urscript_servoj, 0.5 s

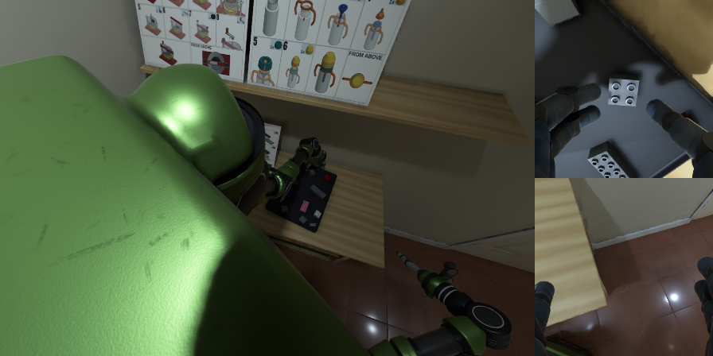R joints 12 6 98 49 -97 45, 597 -200 1054, 62 19 -76, 43 -89 13, 126, tips 0 -75 146, 12 74 147, -12 74 147. L joints 26 26 53 37 -56 115, 619 421 906, 0 0 -100, 91 -41 0, 42, tips 0 30 146, 12 -29 147, -12 -29 147. Torso joints 815. Base. Head 58 59. Camera 70 58 1805, 27 43 -86, 85 -53 0
servoj([0.2079, 0.0972, 1.7185, 0.8503, -1.6851, 0.7770]) # right
rq_move(0) # right
set_thumb([0.000, -0.075, 0.146]) # right
set_index([0.012, 0.074, 0.147]) # right
set_middle([-0.012, 0.074, 0.147]) # right
servoj([0.4540, 0.4453, 0.9267, 0.6422, -0.9783, 2.0095]) # left
rq_move(170) # left
set_thumb([0.000, 0.030, 0.146]) # left
set_index([0.012, -0.029, 0.147]) # left
set_middle([-0.012, -0.029, 0.147]) # left
set_torso([0.815])
set_base([0.000, 0.000, 0.0000])
set_head([1.0169, 1.0335])

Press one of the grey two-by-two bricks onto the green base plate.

servoj([0.4503, 0.4890, 0.7650, 0.6796, -0.8754, 1.9330]) # left
rq_move(187) # left
set_thumb([0.000, 0.025, 0.146]) # left
set_index([0.012, -0.022, 0.147]) # left
set_middle([-0.012, -0.024, 0.147]) # left
set_base([0.000, 0.000, -0.0002])
